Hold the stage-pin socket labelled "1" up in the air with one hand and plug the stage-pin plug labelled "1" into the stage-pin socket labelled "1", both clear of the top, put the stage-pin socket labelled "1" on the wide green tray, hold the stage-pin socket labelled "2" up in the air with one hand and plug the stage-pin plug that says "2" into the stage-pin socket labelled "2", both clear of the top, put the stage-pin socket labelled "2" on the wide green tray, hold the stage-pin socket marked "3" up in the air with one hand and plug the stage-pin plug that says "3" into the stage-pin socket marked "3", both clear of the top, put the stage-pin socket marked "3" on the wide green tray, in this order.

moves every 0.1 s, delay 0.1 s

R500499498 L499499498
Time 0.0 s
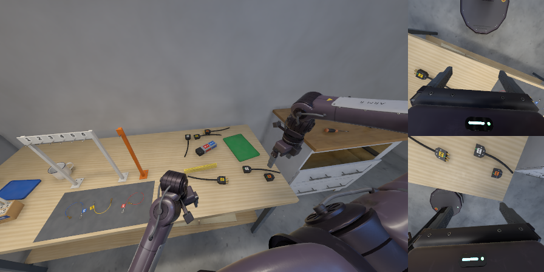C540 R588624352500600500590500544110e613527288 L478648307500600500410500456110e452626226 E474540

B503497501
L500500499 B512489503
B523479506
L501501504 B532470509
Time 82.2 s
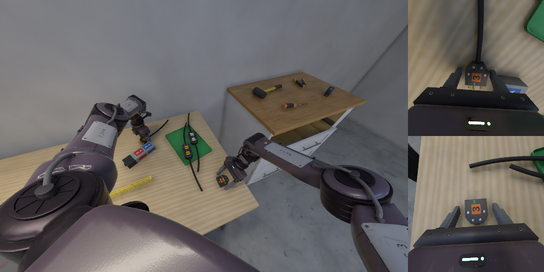C547 R523665327447582477461500592076e576569276 L406666397500600500582500442066e427567329 E529547

R501499498500501500460 L501498497500500500460
R500500498500500500460 L501498497500500500460
L501498496500500500460
L500498496501500500460
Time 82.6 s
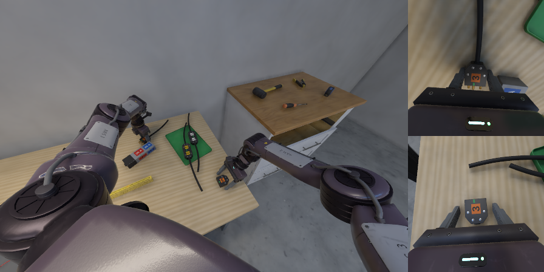C547 R523665327447582477461500592069e576569276 L406666397500600499582499442049e428567329 E529547

R500498497500500500460 L501498496501500500490
R500498497500500500460 L501498496500500500490
R501499498500500500490 L501498496500500500490
R501499498500500500490
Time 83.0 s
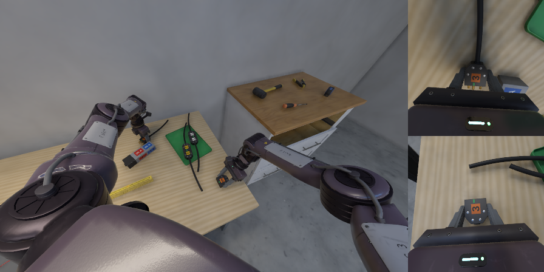C547 R523665327447582477461500592050e576569276 L406666397500600499581499442049e428567329 E529547

R500499498501500500490
hold
R501499498500500500500
hold
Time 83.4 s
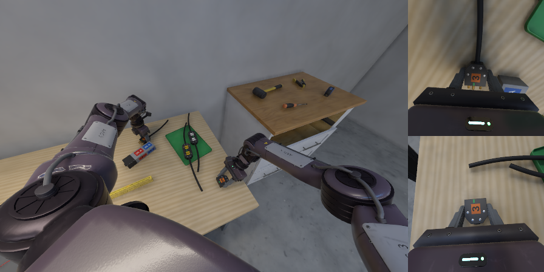C547 R523665327447582478461500592050e576569276 L406666397500600500581500442049e427567329 E529547

hold
hold
R500487498 L502486495
R500473498 L502472493
R501461497 L502460491
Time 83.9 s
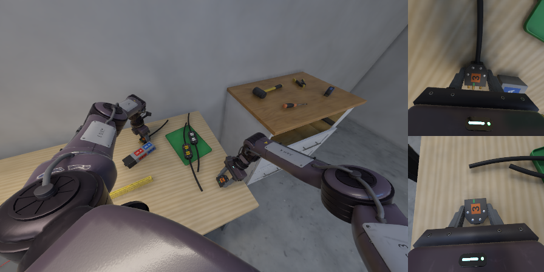C547 R523663327447582478461500592050e577568275 L406664397500600500581500442049e425565328 E529547

R500454496 L503453490
R500451498500500500500e509473499 L504450490500499500500
R499454501501501500500e507473498 L507453490500496499500
R496462505503504499500 L513462492502491498500
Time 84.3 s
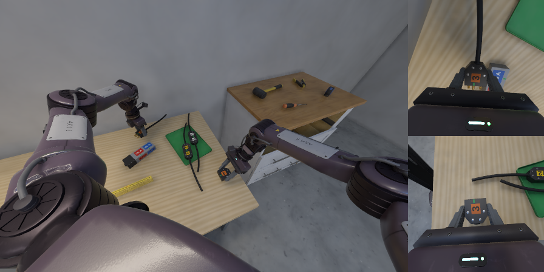C547 R523644327447582478461500592050e585558274 L407645395500600500582500442049e413552323 E529547

R494471509504506498500 L519472493504486497500
R492481514507509497500 L526482493505481495500
R489489518509511497500 L531489493506476493500
R488492519510512497500 L533492493506474491500
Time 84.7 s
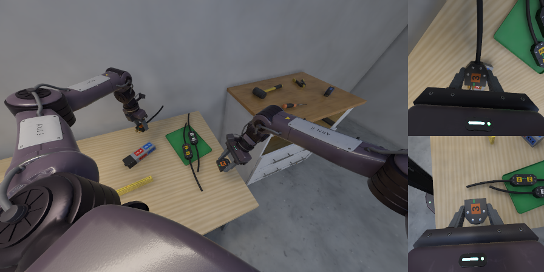C547 R521631332448585489470494595050e589551273 L415633392504600506592499460049e403549315 E529547

R489493520510513496500 L534493493506474490500
R489492520510513497500 L534494494505474490500
R488492520511513498500 L534493494504474489500
R489492520511513498500 L534493494504474488500
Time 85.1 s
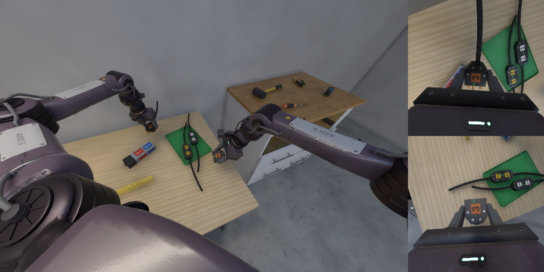C547 R515628341453587511488481597050e590552272 L430630390513597518599487499049e396550308 E529547

R490491520511512498500 L534493494504474487500
R489491520511512498500 L534493493503474487500
R489491520511513498500 L534493493502475486500
R489491519511513499500 L534493494502476485500
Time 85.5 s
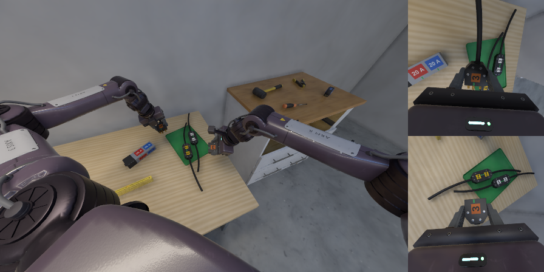C547 R510625351460585534506465594050e589554273 L445628388521593531588468536049e393551303 E529547

R489491519511512500500 L533493494502476484500
R489491519511511500500e487499507 L533493493501476484500
R490491518511511499500e483500507 L533493493500478484500
R489492516510510500500e481503506 L531493493500482485500
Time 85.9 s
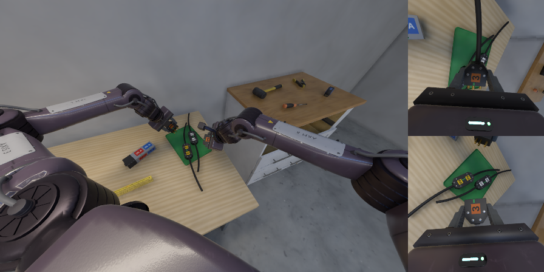C547 R505621362470577556524449582050e582554276 L461625386530585543555448565049e391552301 E529547

R488494514508508500500 L529494492500486488500
R488496512505505500500 L526495490500491493500
R487498509 L523495489500496496500
R489499505501501500500 L518497490
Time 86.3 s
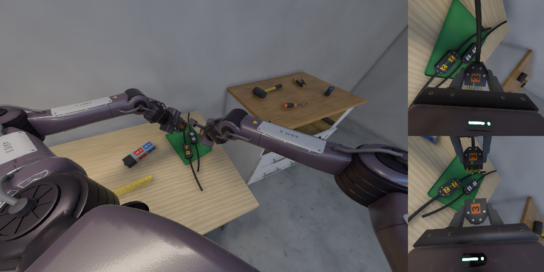C547 R500619368477571566532441575050e577554278 L472622383534581549534441573049e392552302 E529547

R491499503 L513497492
R494499501 L508497494
hold
R500499498 L501498498
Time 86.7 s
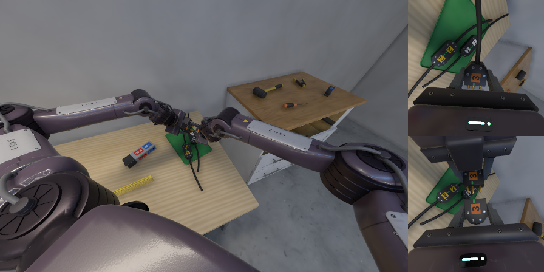C547 R496619370477571567532441574050e572555279 L478622380534580549533441574049e393552304 E529547

L501499498
hold
hold
L500498499500499500500
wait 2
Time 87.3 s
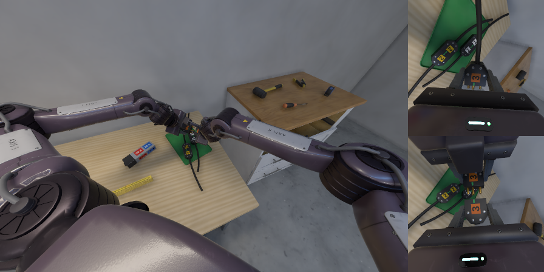C547 R496619370477571567532441574050e572555279 L478622380534580549532441574049e394552304 E529547

hold
hold
R501498499 L500499499e502497504
Le502497504
L500499499
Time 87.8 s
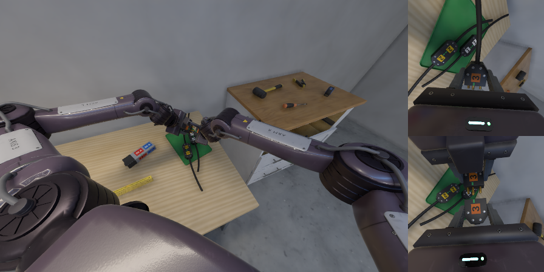C547 R496619370477571567532441574050e572555279 L478622380534580549532441574049e394552304 E529547

hold
hold
L503498497
L506497496501500499500
R500499499 L509497494
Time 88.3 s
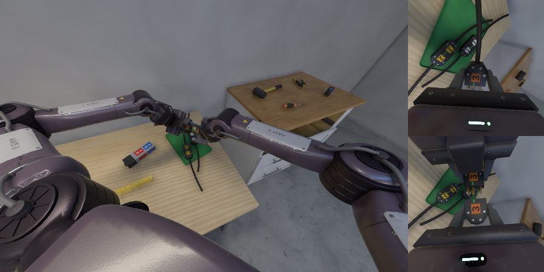C547 R496619370477571567532441574050e572555279 L479622380534580549532441574049e394552305 E529547

L509497493500501499500
R499499499501499501500 L509497494500501499500
R498499499 L509498494500500499500
R497500500501500502500 L510498493499500498500
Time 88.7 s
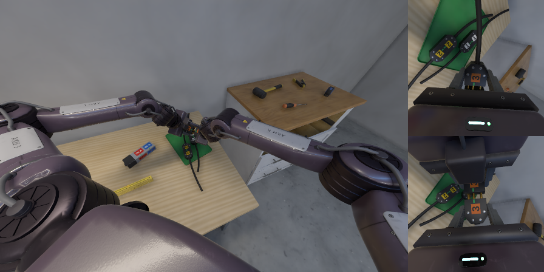C547 R496619371477571567532441574050e572555279 L482622378536579549531440574049e394552306 E529547

R496500500 L511497492
R495500501501499502500 L511497492499502498500
R494500501 L511496492
R493499501501498502500 L511496491499504498500
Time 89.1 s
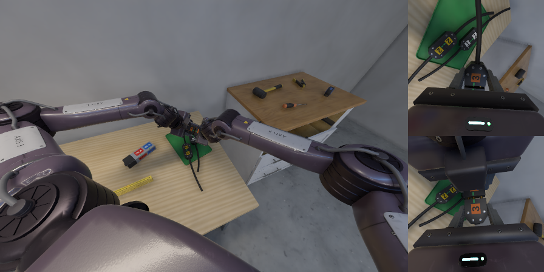C547 R496620371476570567533441573050e572556279 L484622378535579550530440575049e396551307 E529547

R492499502501497501500 L512495491500505498500
R491499502 L512495491
R491500502501498502500 L513496490499505497500
R490500501501499503500 L513496490
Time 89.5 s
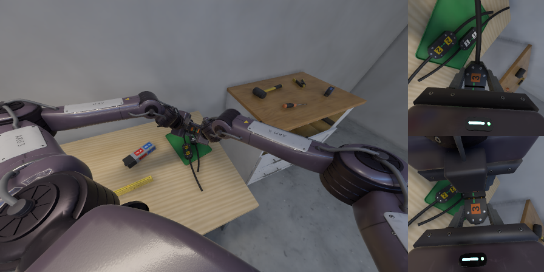C547 R496620371476571567531440574050e572556279 L485622377535579550531440574049e396551307 E529547

R490499501 L513495490498503496500
R490498501502500503500 L513495489
hold
R489499502501499503500 L513495490499504497500
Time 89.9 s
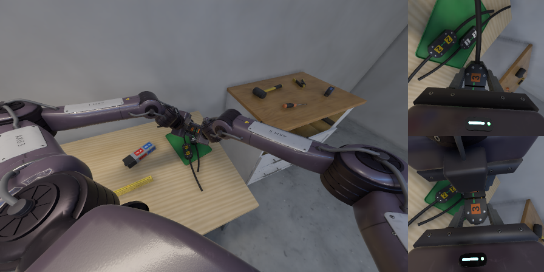C547 R496620371476570567532440574050e573556279 L485622377536579549530440574049e396551307 E529547

R489499502500498502500 L513496490500505498500
L513496491
R490499501501498502500
L512496491499503497500
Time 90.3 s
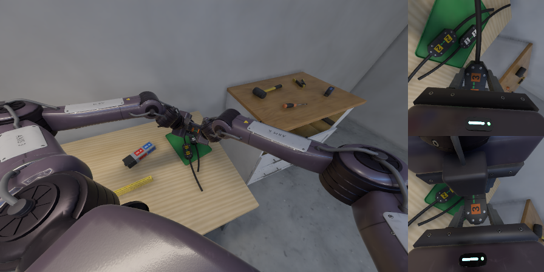C547 R496620371476571567531441574050e572556279 L486622377536579549531440574049e396551308 E529547

R490498501502499503500
R490498501502500504500 L511496491499502497500
hold
R491498500501500503500 L510496492
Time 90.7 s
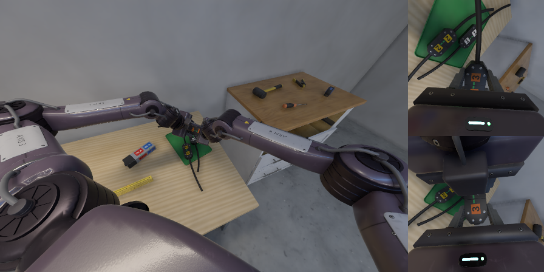C547 R496620371476570567532440574050e572556279 L486622377536579550530440574049e396551308 E529547

R492497499500500502500 L508496493499503498500
R493497499500500501500 L505496494500502499500
R495497498500500500500 L503497496501501500500
R498497496500501500500 L501498498501500501500
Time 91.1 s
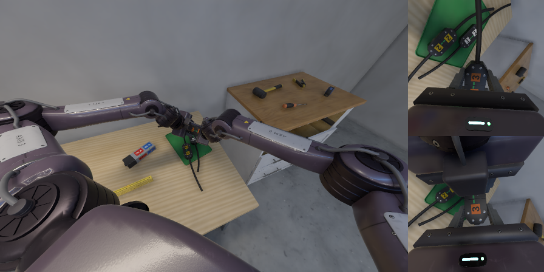C547 R496620371476571567532441574050e572556279 L486621376536579549531440574049e396551307 E529547

R499496496500501500500 L499499499
R500497496500500499500 L498499500501499501500
R501497496 L497500501
L497500501501499502500
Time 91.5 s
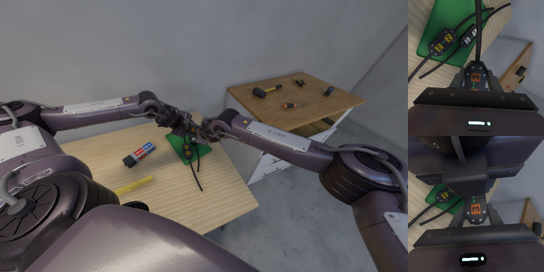C547 R496619370478571567532440574050e572556279 L486621376536579549531440574049e395551307 E529547

hold
hold
L498501502501499502519
hold
hold
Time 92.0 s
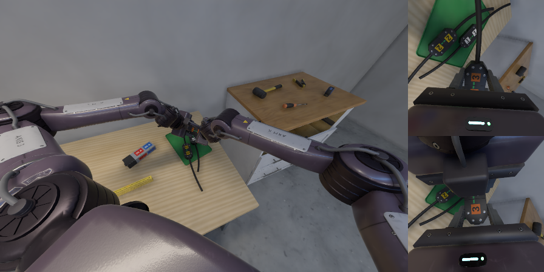C547 R496619370478571567533440573050e572556279 L486621376536579549531440574049e396551307 E529547

hold
R500497498500500500500
hold
L500497497
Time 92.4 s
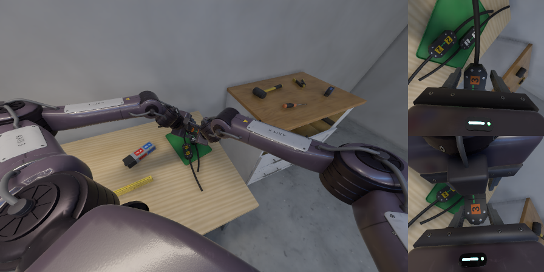C547 R496619370478571567532441574050e572555279 L485622377535579550532440574068e396551307 E529547

L497491493
L494483489500500499500
R500498498501500501500 L490477485
R500499499 L485473484
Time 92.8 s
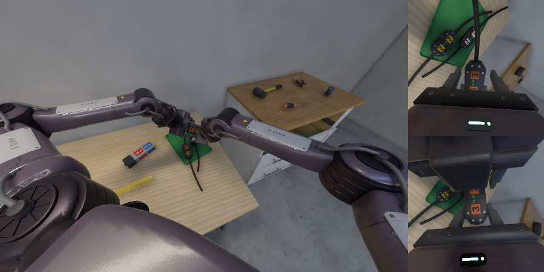C547 R496619370478571567532441574050e572555279 L483617374535579550531440574068e394551305 E529547

R500499499 L480473488500501500500
L477477493
L476482498
L479488501e494506486
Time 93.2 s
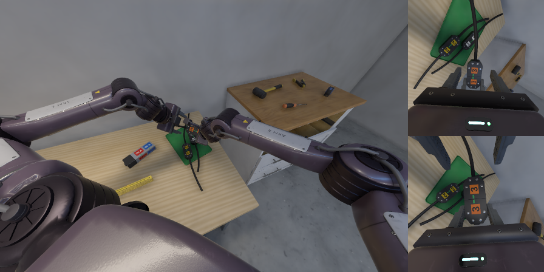C547 R496619370478571567532441574050e572556280 L473606370536579550532440573068e387552293 E529547

L488493501e497506493
hold
L500499499500500500500
hold
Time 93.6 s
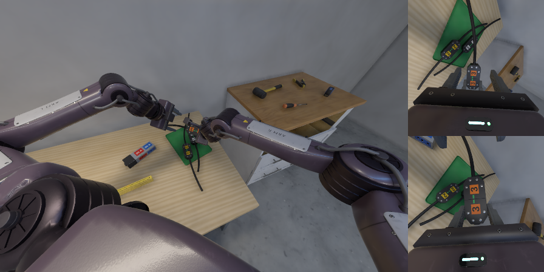C547 R496619370478571567532441574050e572556279 L470604371536579549532440573068e386554291 E529547

hold
hold
B500499505
B501497515
B503495525
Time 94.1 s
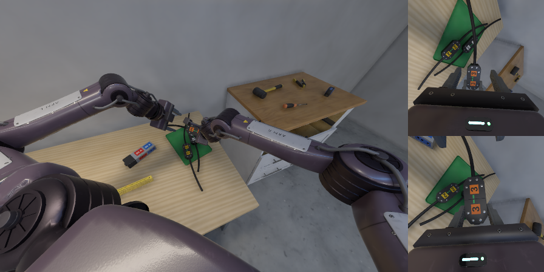C547 R496619370478571567532441574050e572556279 L469604371536579549532440573068e386554291 E529547

B504493535
B504492544
B504491552
B505489559
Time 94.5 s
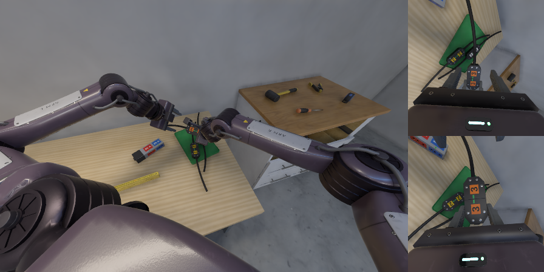C547 R496619370478571567532441574050e572556279 L469604371536579549532440573068e386554291 E529547

B506487566
B507487571
B508486575
L501499499 B508486577
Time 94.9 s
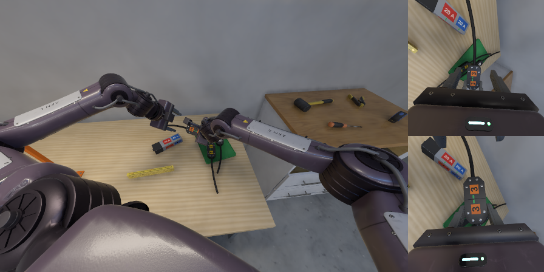C547 R496619370478571567532441574050e572556280 L470604371536579549532440573068e386554291 E529547

B508486578
B507486577
B507486576
B507486573
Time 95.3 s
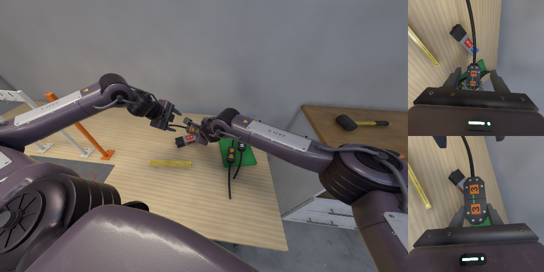C547 R496619370478571567532441574050e572556279 L469604371536579549532440573068e386554291 E529547

L501498498500500500500 B507487568
R501498499501500501500 B506489561
R501499499 L501499499 B505490555
B504491547
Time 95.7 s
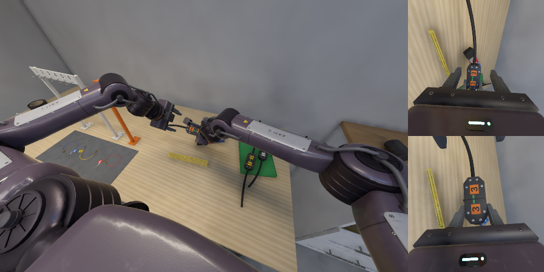C547 R496619371477570567533440573050e571556281 L470604371536579549532440573068e385554289 E529547

B503493538
B502495528
B502496519
B501498509
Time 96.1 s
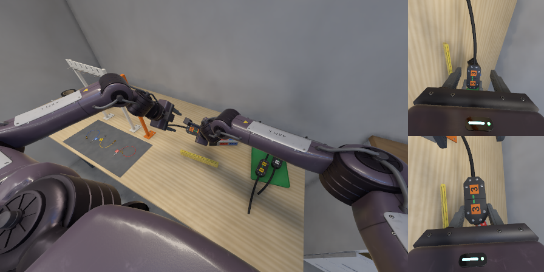C547 R496619370477570567533440573050e572556279 L470604371536579549532440573068e386554291 E529547

hold
hold
hold
R512500498499505503500
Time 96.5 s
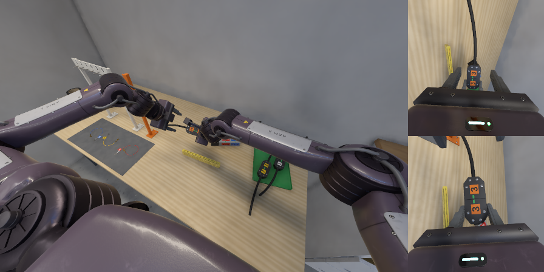C547 R496619370477570567533440573050e572556279 L470604371536579549532440573068e386554291 E529547

R525503498497510505500
R537506499495514508500
R543507500494517510500
R548509499494519510500
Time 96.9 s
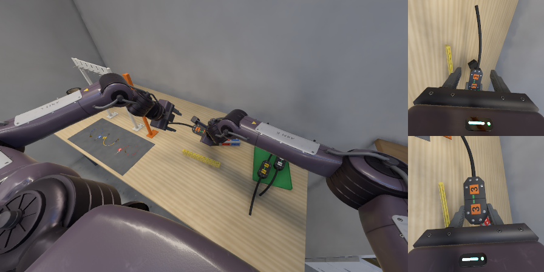C547 R508622371482573566550448570050e580560276 L470604371536579549532440573068e386554291 E529547

R548510499494520510500e518509491
R548511499495520510500e516508491
R548511499496520509500
R549513499496521509500
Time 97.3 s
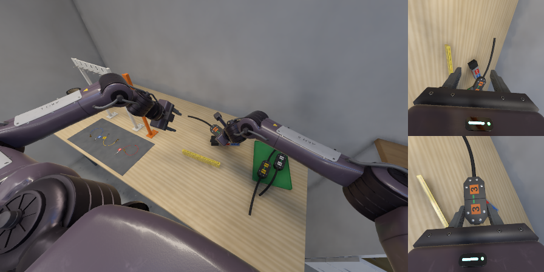C547 R526626371490576564573462557050e587563273 L469604371536579549532440573068e386554291 E529547

R550514499496521509500
R550515499497521509500
R549516499498521509500e509509492
R549516499498522509500
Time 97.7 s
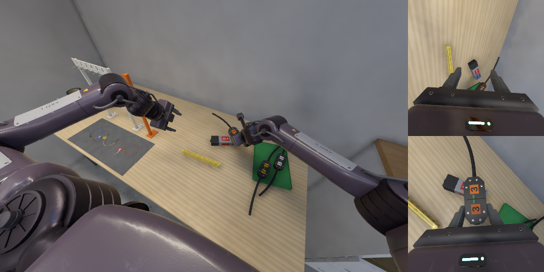C547 R548633371499579561592476532050e593569268 L469604371536579549532440573068e386554291 E529547

R548517499499522508500
R549519499499521508500
R548519499500521508500
R544517499500520507500
